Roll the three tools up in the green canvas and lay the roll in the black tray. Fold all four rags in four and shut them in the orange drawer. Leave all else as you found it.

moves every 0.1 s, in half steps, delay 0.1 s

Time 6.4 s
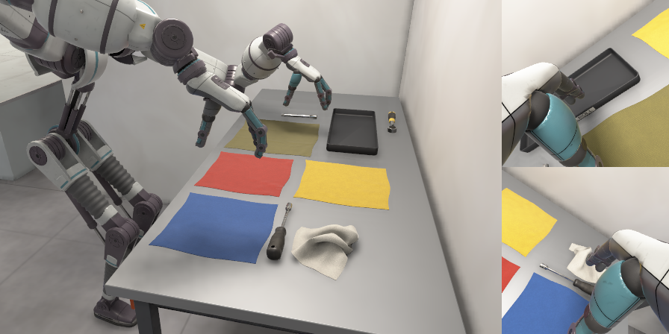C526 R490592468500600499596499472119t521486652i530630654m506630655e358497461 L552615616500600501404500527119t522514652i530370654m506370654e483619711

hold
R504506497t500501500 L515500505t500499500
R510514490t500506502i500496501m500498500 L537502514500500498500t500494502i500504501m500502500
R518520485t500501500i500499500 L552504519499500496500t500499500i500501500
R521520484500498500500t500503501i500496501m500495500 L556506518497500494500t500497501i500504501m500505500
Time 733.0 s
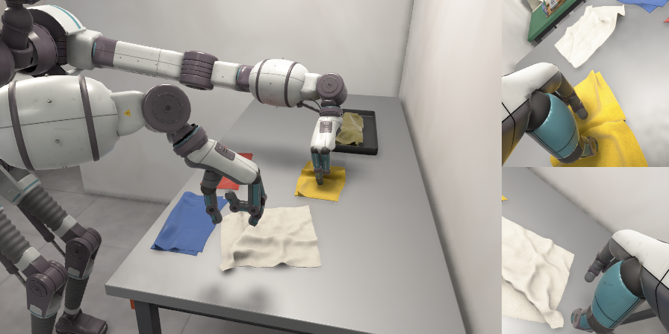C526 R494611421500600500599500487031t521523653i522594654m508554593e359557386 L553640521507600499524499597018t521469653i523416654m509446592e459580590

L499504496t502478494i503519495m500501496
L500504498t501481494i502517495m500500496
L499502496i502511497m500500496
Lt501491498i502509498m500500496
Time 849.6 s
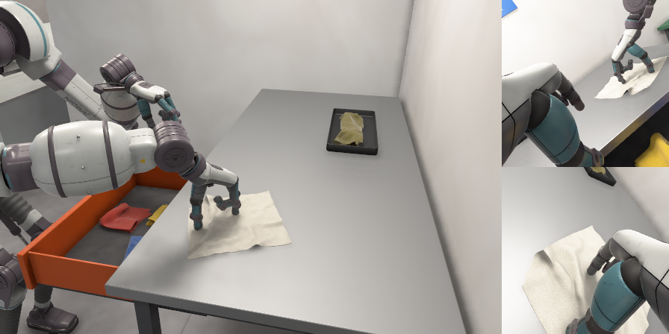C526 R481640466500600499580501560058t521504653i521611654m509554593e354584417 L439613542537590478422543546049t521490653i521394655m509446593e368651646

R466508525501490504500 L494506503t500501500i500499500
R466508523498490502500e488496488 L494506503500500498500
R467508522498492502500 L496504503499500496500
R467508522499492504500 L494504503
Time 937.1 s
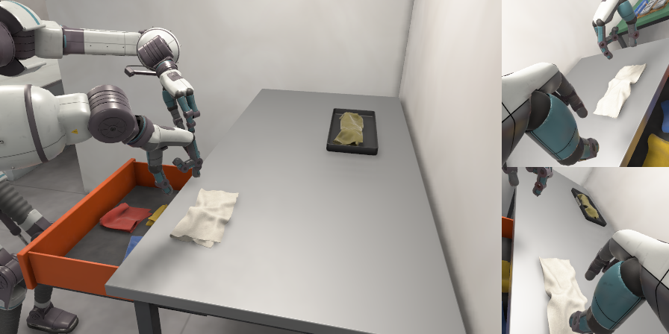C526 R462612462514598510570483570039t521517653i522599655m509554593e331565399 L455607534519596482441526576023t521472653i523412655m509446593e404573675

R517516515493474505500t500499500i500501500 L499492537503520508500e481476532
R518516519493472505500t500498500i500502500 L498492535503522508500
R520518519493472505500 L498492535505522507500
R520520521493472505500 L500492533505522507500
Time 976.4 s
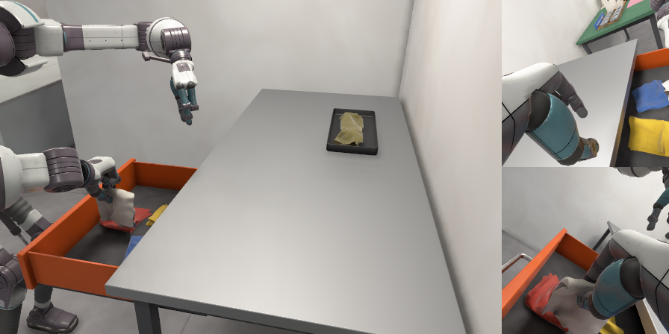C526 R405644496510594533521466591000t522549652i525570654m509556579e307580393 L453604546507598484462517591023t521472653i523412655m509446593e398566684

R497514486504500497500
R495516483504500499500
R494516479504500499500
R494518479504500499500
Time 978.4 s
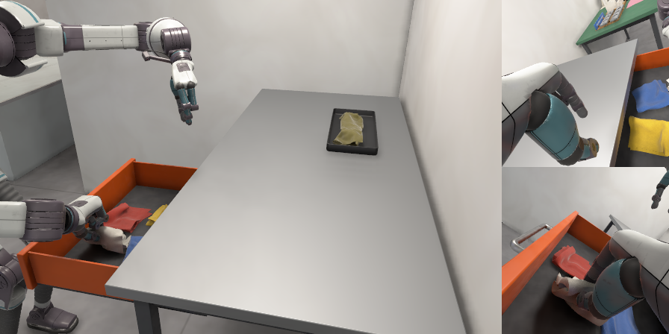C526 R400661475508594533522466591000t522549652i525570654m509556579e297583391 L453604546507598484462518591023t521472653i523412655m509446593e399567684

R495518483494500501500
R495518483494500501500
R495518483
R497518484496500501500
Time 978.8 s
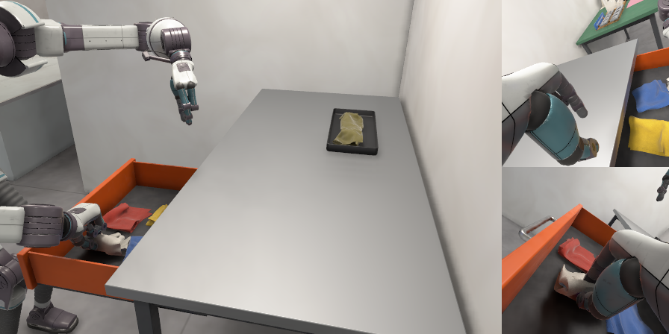C526 R399665471507595530523470593000t522549652i525570654m509556579e296583391 L453604546507598484462517591023t521472653i523412655m509446593e399567684

R497518486494500501500
R498516488494500501500
R496516489494500501500
R496514489
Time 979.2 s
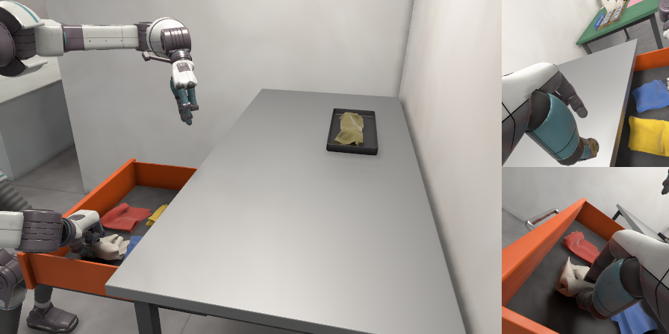C526 R398669468506596526523473593000t522549652i525570654m509556579e296584391 L453604546507598484462517591023t521472653i523412655m509446593e398567684

R499508492498500500500
hold
hold
hold
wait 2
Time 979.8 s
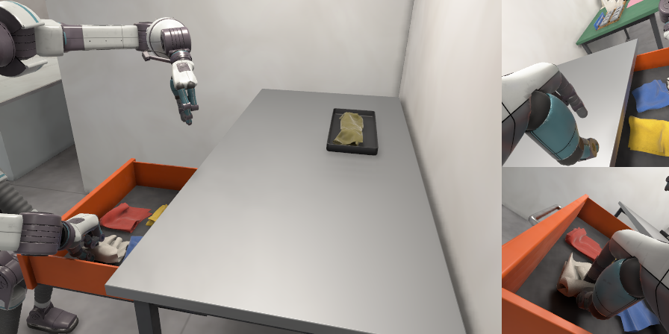C526 R398670467506597525523474594000t522549652i525570654m509556579e296584391 L453604546507598484462517591023t521472653i523412655m509446593e399567684

hold
R500500498496500501500t502517494i503484494m500500501
R499500496494500501500t501506498i501493498m500501504
R499500496492500501500t500494501i499504501m500499511
R499500496492500503500t500493501m500499511e506488499
R500498498494500503500t499489501i498509501m500499508e508488499
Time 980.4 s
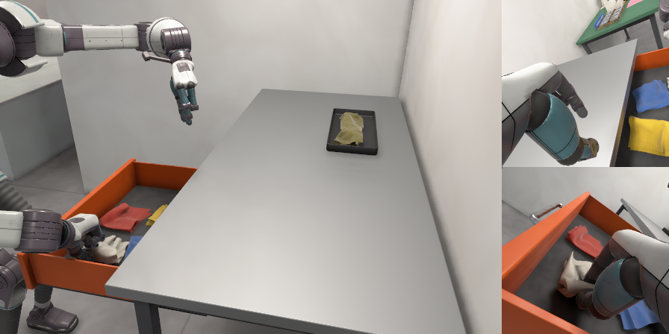C526 R398670466506597522523478595000t522548652i525570654m509555584e296583391 L453604546507598484462517591023t521472653i523412655m509446593e398567684

R500498498494500501500t499495501i499503501m500499504
R498500498492500501500t500495500i500504500m500500502
R500496500492500501500t500499500i500501500
R500494500494500501500t500496500i499504500
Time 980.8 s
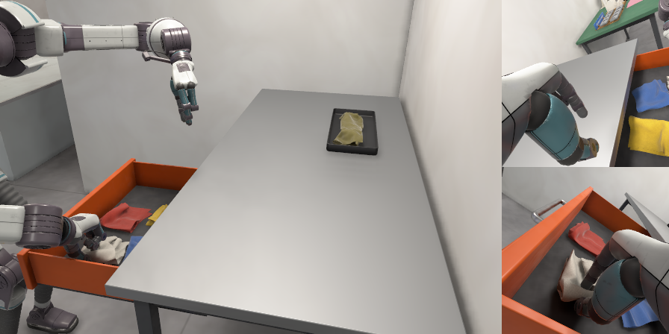C526 R398670465504598517523483596005t521539653i524576655m509554592e297581391 L453604546507598484462517591023t521472653i523412655m509446593e398567684

R500490502494500501500t500499500i499501500
R500482502t500496500i499504500
R500474502496500501500t500499500i500501500
R500468500494500503500t500496500i499504500
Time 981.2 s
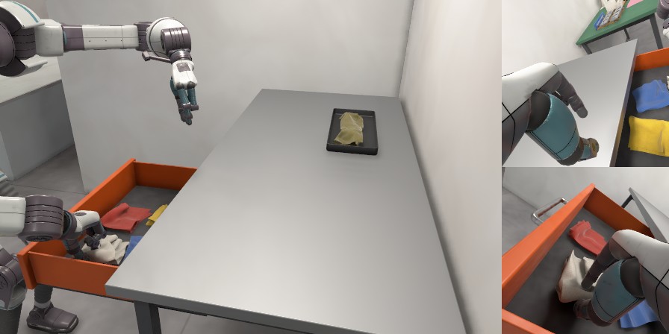C526 R398668466503599513524487596010t521536653i523579655m509554593e297580391 L453604546507598484462517591023t521472653i523412655m509446593e398567684

R500464502494500503500t500499500i500501500
R500462502496498501500t500496500i499504500
R500460500496500501500t501496500i500504500
R502456500494500501500
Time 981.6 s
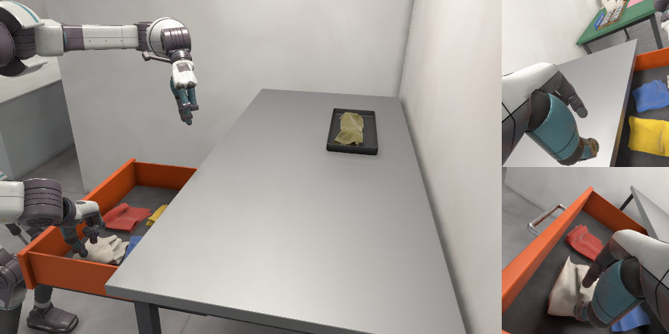C526 R398661466502600510523490597014t521534653i523582655m509554593e297577390 L453604546507598484462517591023t521472653i523412655m509446593e398567684

R506450499i500502500e504476497
R510444498496500503500t500499500
R511440496496500503500
R514442497494500501500
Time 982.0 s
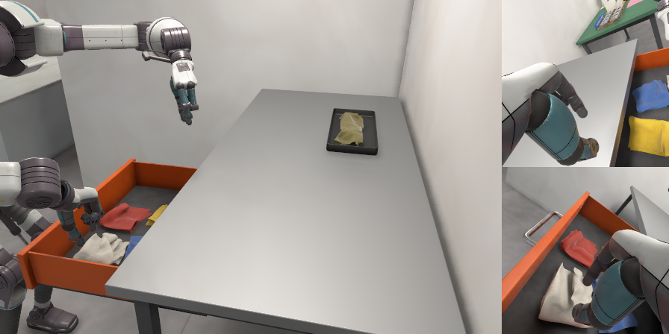C526 R399650465502600506524493597020t522530653i523586655m509554593e297573390 L453604546507598484462518591023t521472653i523412655m509446593e398566684

R515446495494500501500
R517450493
R516456489496500503500
R518458485
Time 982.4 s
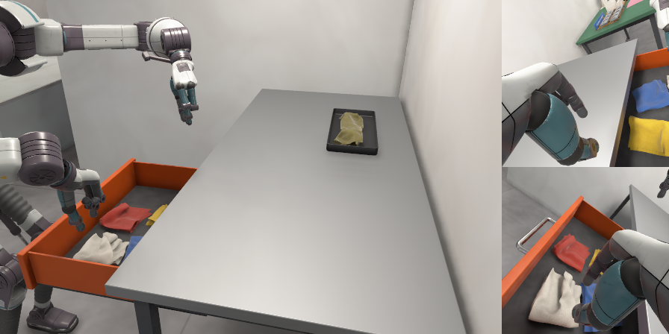C526 R402639464501600503524497597020t522530653i523586655m509554593e299570389 L453604546507598484462517591023t521472653i523412655m509446593e398566684

R521460482496498501500
R520462476496500501500e514482501
R522464474494500501500
R523466469
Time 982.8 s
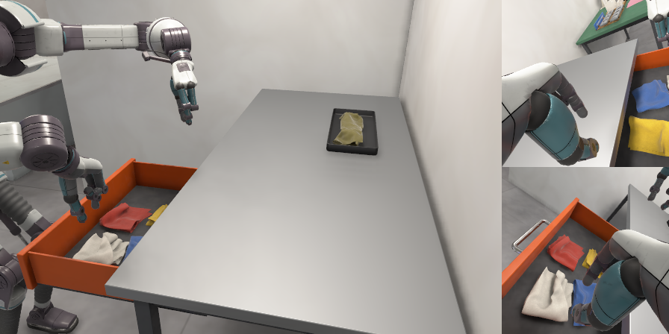C526 R405631460500600500524500597020t522530653i523586655m509554593e301567390 L453604546507598484462517591023t521472653i523412655m509446593e398566684

R524468467496500503500
R526468463496500503500
R529472460494500501500
R531476458
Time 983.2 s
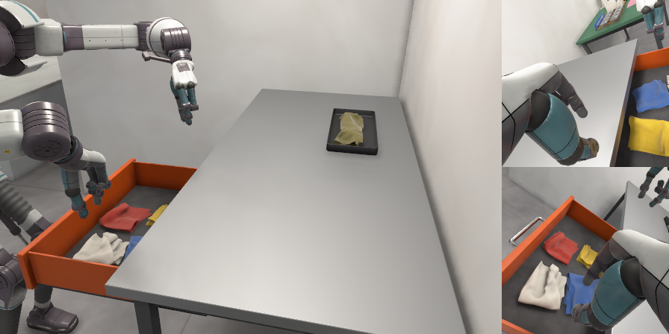C526 R410624453499600498524502597020t522530653i523586655m509554593e304565390 L453604546507598484462517591023t521472653i523412655m509446593e398566684

R527478460496500501500
R518486474
hold
hold
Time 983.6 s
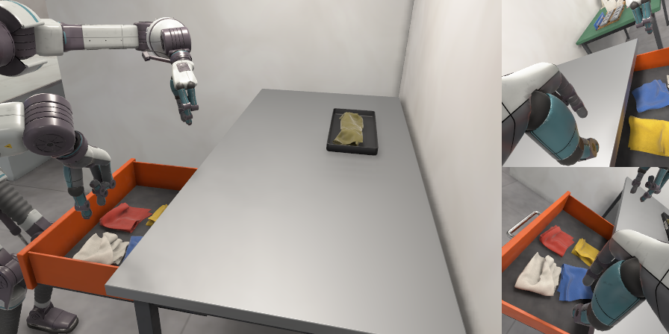C526 R416619446499600496524505597020t522530653i523586655m509554593e307564391 L453604546507598484462517591023t521472653i523412655m509446593e398566684

hold
R488512521t500501500i500499500
R477522541500500502500t500502500e491500498
R471528550i500499500e491500498
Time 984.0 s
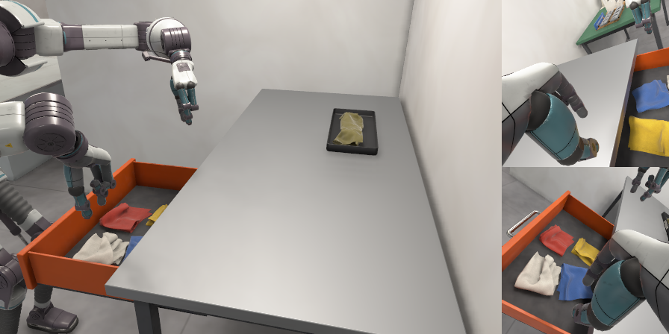C526 R415620447499600495524505597020t522530653i523586655m509554593e307564391 L453604546507598484462517591023t521472653i523412655m509446593e398566684

R473526550502500502500t500502500i500498500
R474530547503500504500t500503499i500496499
R476530545503500504500t500506499i501493499m500500497
R478530545t499500500i500499500m499500500
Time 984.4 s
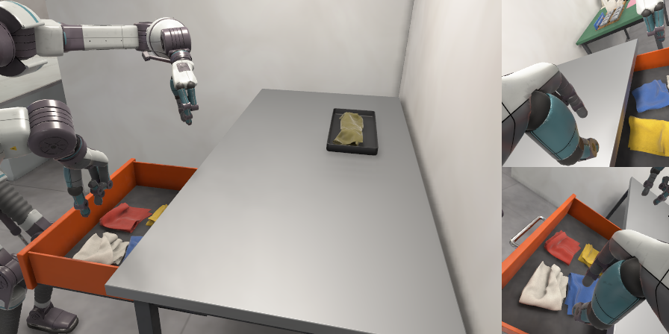C526 R409626457497600496524505597016t522532653i523583655m509554593e306565390 L453604546507598484462518591023t521472653i523412655m509446593e398567684

R477530543504500501500t500503499i500497499m500500499
R477532541505500503500t500498501i500501501m500500502
R479532538t500501500i500499500m500500501
R480534536502500502500t500507499i501493499m500500498
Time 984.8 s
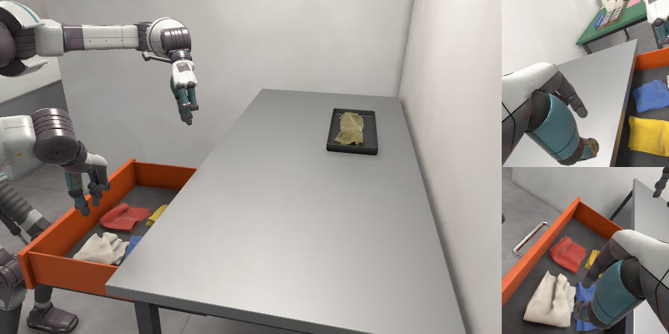C526 R404632466495600498524503597011t522535652i523580654m509554592e306568391 L453604546507598484462517591023t521472653i523412655m509446593e398567684

R482532534502500502500t500502500i500499500m500500501
R483532532503500504500t500502500i500498500m500500501e507506503
R485534531503500504500t500505499i500495499m500500497
R487534531t500498500i500501500m500500501
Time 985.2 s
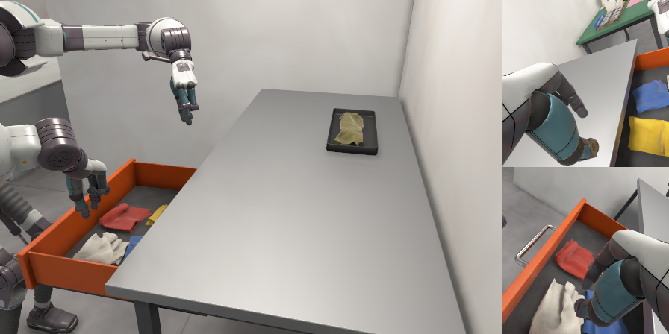C526 R400639473493600499523503597007t522538653i524578654m509554593e307570391 L453604546507598484462517591023t521472653i523412655m509446593e398566684

R485538529503500504500t500501500i500499500m500499500
R487538529t500497501i500504501m500500502
R487540527503500504500i500502501
R489540526503500504500t500500501i499500500
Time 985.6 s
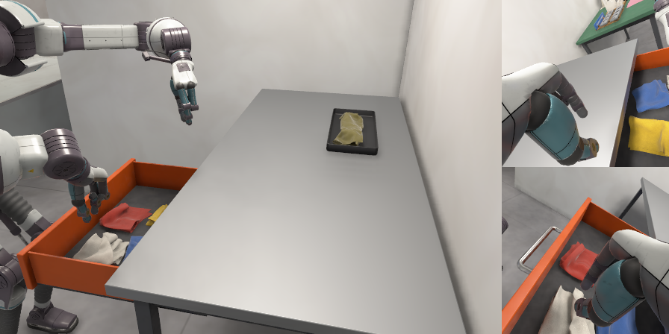C526 R398647480491600500523502597006t521539653i524576654m509554592e309573392 L453604546507598484462517591023t521472653i523412655m509446593e398566684

R489540526503500504500t500504499i500495499m500500498
R490540522t500501500i500499500m500500501e511512504
R491540518502500502500t500501500m500500501e511508504
R494536513503500504500t500502500i500499500m500500501e511514506
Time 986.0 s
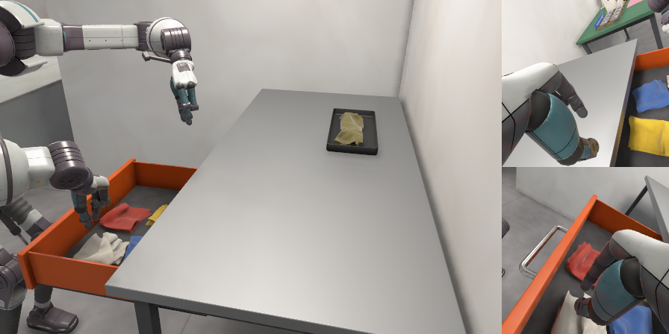C526 R395655485488599502523501597003t522540653i524575654m509554592e311577393 L453604546507598484462517591023t521472653i523412655m509446593e398566684

R498534509t500500501i500501500
R499536504t500499500
R500536500
R500534500
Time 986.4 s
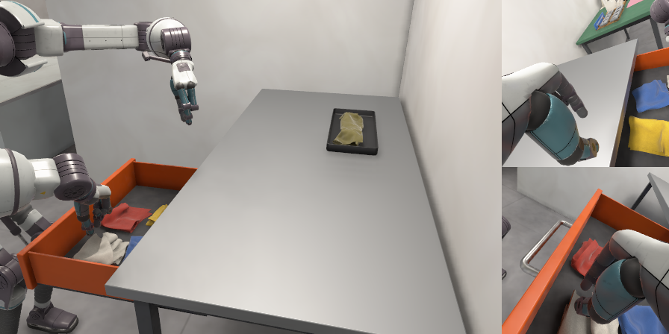C526 R394663487487599503523500597004t522540653i524576655m509554593e313580394 L453604546507598484462517591023t521472653i523412655m509446593e398566684

R500532500
R500526500
R500518500500500500500
R502508500
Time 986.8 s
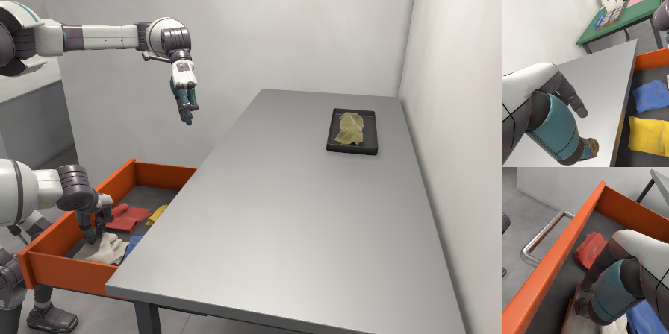C526 R394669487487599503523500597005t521539653i524577655m509554593e313583395 L453604546507598484462517591023t521472653i523412655m509446593e398566684

R506502499
R509500496t500502500i500498500
R513502496t501506499i501495499m500500497
R519502494t501509498i501491498m500499496
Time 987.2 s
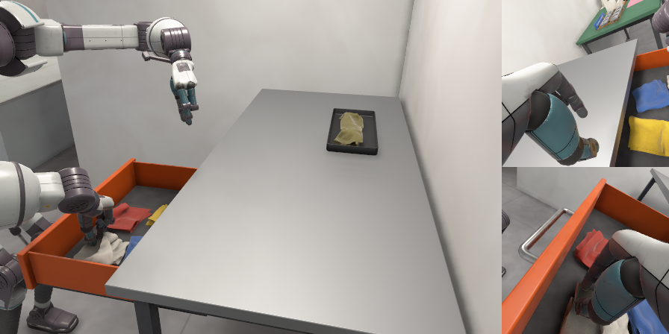C526 R395671487487599503523500597005t521540653i524576655m509554593e314584396 L453604546507598484462517591023t521472653i523412655m509446593e398566684

R521500494t500498500i500502500m500500501e517496505
R521500494t499495501i499505501
R523500494
R522502496
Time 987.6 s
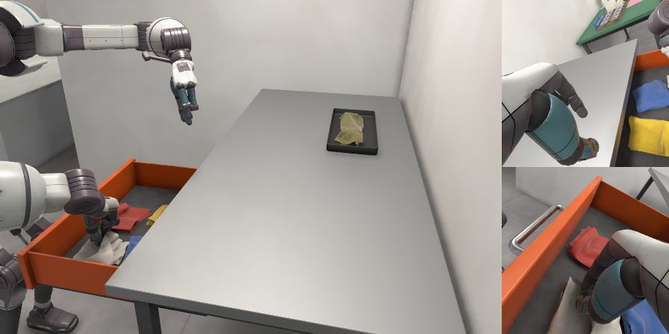C526 R399671485487599503523500597002t522542652i524574654m509554592e317583396 L453604546507598484462517591023t521472653i523412655m509446593e398566684

R521500494
R517500495
R517500495
R517502495
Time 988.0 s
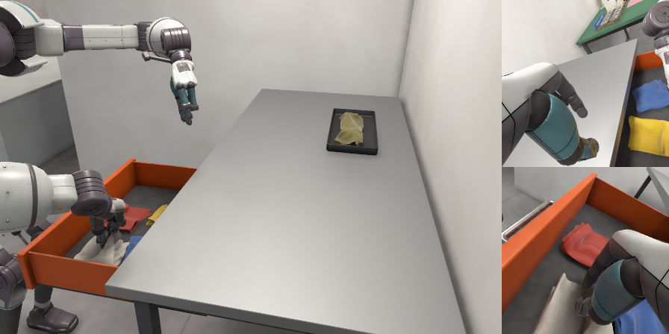C526 R404671484486599503523500597005t521540653i524576655m509554593e319584398 L453604546507598484462517591023t521472653i523412655m509446593e398566684

R517502493
R515502493
R515500491
R517500491
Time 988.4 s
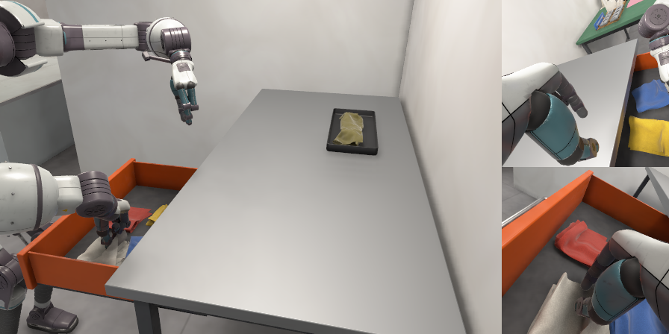C526 R407671483486599503523500597005t521540653i524576655m509554593e321585399 L453604546507598484462517591023t521472653i523412655m509446593e398566684

R517500491
R517502493
R517502493
R515502491e509496502
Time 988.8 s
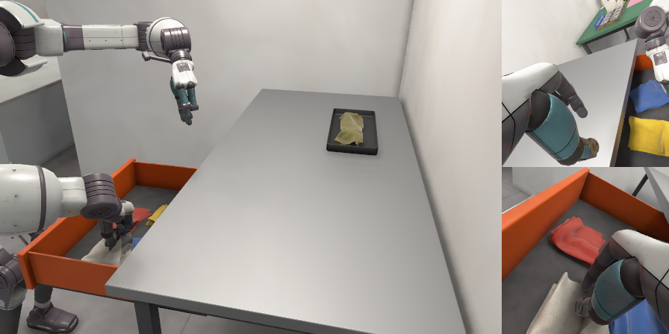C526 R410671481486599503523500597005t521540653i524576655m509554593e323586399 L453604546507598484462517591023t521472653i523412655m509446593e398566684

R515502491e509494502
R509500494
R504500497
hold
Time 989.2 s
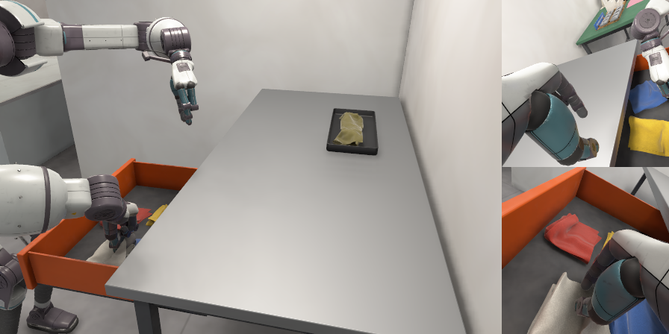C526 R413671480486599503523500597005t522540653i524576655m509554593e325585400 L453604546507598484462517591023t521472653i523412655m509446593e398566684

hold
R502494500
R502486500
R502480500
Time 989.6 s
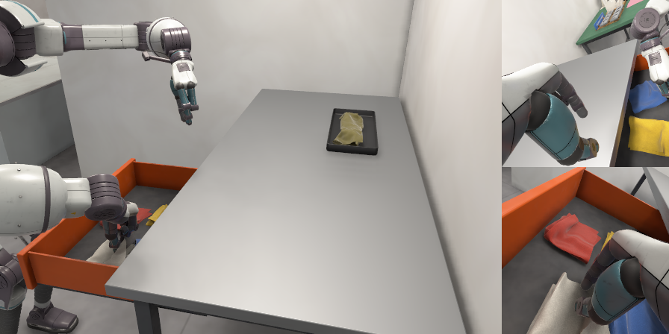C526 R413670480487599503523500597005t521540653i524576655m509554593e325585400 L453604546507598484462517591023t521472653i523412655m509446593e398566684

R502476500
R502472500
R502470500
R502468498500500498500
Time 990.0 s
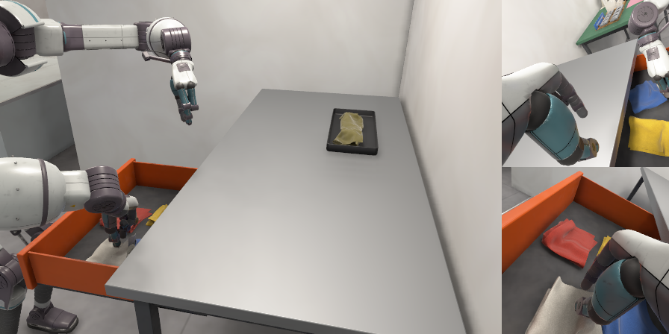C526 R414665480487599503523500597005t521540653i524576655m509554593e325583399 L453604546507598484462517591023t521472653i523412655m509446593e398566684

R501464494497500496500
R500460490497500494500e490474490
R499454486497500494500
R498450480495500495500
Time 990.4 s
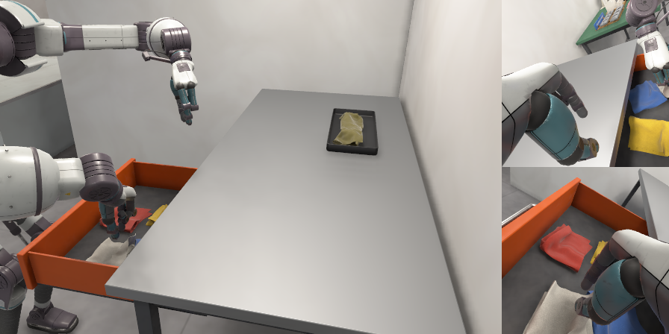C526 R414657478490599501523501597005t521540653i524576655m509554593e323580398 L453604546507598484462517591023t521472653i523412655m509446593e398566684

R498446476495500495500
R497442470497500494500
R496436466497500494500
R494432465497500496500e471466485
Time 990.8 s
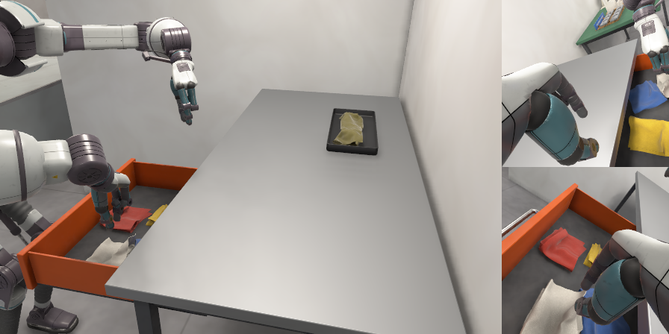C526 R414646472494600498524503597005t521540653i524576655m509554593e318575395 L453604546507598484462518591023t521472653i523412655m509446593e398566684

R495430462495500497500e473464487
R494424458495500495500e474466489
R495428460497500494500e472472489
R497454474
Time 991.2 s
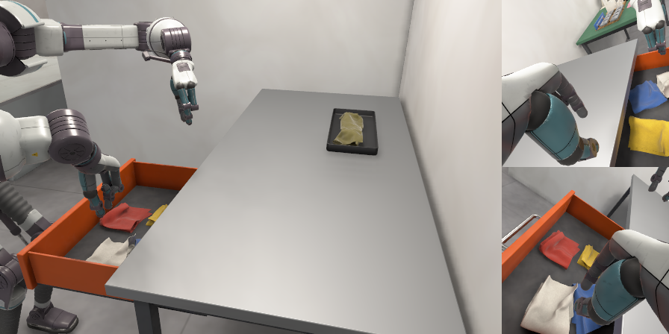C526 R413631464498600495524505597005t521540653i524576655m509554593e312568392 L453604546507598484462518591023t521472653i523412655m509446593e398566684

R498484490
hold
hold
R502500500
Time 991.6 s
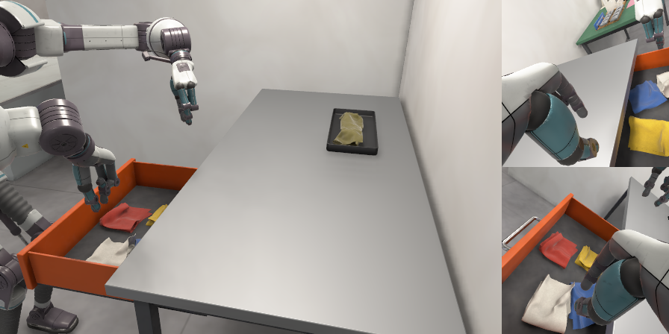C526 R412627462499600495524505597005t521540653i524576655m509554593e309566391 L453604546507598484462517591023t521472653i523412655m509446593e398567684

hold
R499512508
R500536524
R503554536
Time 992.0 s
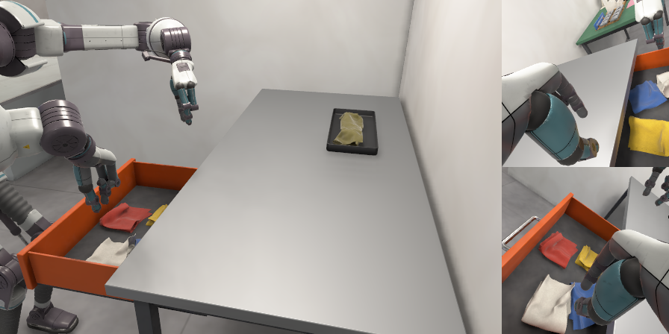C526 R412628463499600495524505597005t521540653i524576655m509554593e310566391 L453604546507598484462517591023t521472653i523412655m509446593e398567684

R503556538502500500500
R502554534504500499500
R502552532e516516507
R503550530504500497500
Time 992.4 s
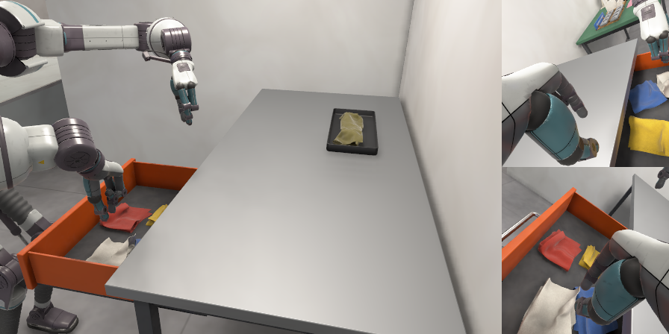C526 R413640471498600497524504597005t521540653i524576655m509554593e314571393 L453604546507598484462517591023t521472653i523412655m509446593e399567684

R503546528
R500546524
R504542522502500500500
R503542518504500499500
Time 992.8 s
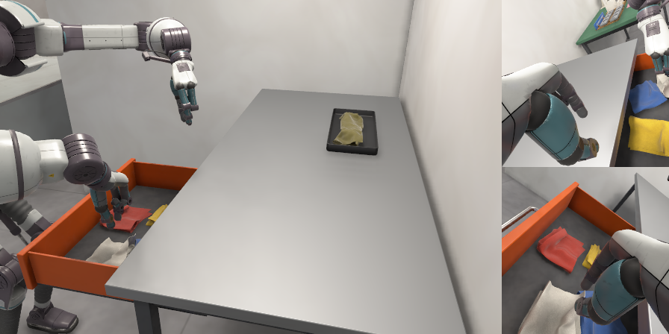C526 R414650476499600498524502597005t521540653i524576655m509554593e317575395 L453604546507598484462517591023t521472653i523412655m509446593e398566684

R503538514
R502536512502500498500e507512505
R502536512e509510504
R504536509e511510506
